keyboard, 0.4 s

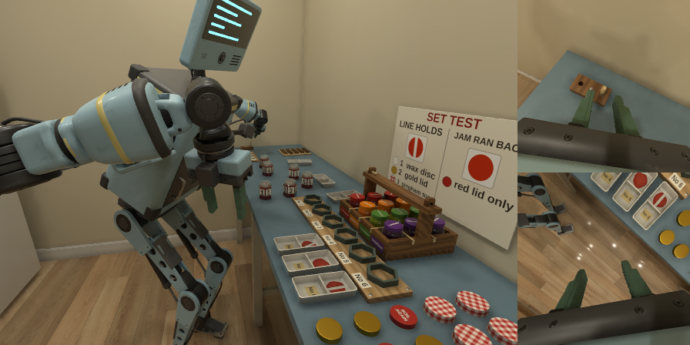R -65 236 477, 8 98 17, 90 0 -43, 55. L -46 360 1840, -31 71 64, 90 0 44, 30. Base. Camera 460, 0 32 95, 100 1 0

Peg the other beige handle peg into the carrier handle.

L> a7 f28 w14
